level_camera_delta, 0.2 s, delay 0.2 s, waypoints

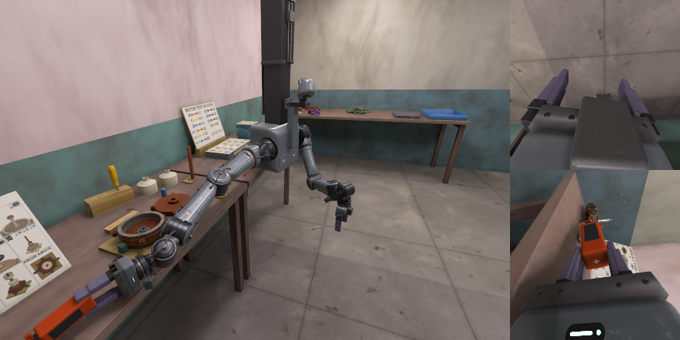R -432 510 414, -70 8 -71, -3 -100 -8, 43. L 446 771 1073, 0 100 0, -60 0 -80, 94. Base. Camera 1374, -1 38 93, 100 3 0

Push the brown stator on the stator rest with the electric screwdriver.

R498498503497500503490 L499500498500500500500 B500500500
